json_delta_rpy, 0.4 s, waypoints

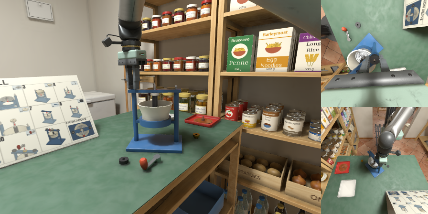R 657 -194 229, 0 0 -100, 100 -6 0, 27. Base. Camera 166 212 292, 65 -73 -22, -75 -66 -2

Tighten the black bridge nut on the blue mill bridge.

{"arm": {"position": {"x": 0.1, "y": -1.0, "z": -1.1}, "rotation": {"roll": -0.1, "pitch": 0.5, "yaw": -47.0}, "grip": 0.00}}
